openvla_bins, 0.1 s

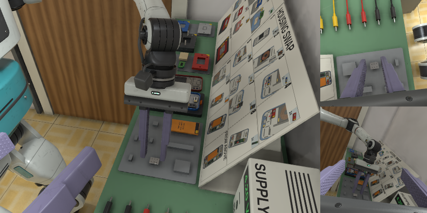R -129 51 286, 43 -55 72, 87 5 -49, 128. L -15 104 606, -7 92 40, -98 -14 14, 33. Camera 533, 0 -74 -67

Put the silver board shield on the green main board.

128 128 128 128 128 128 255 128 129 128 128 128 128 66
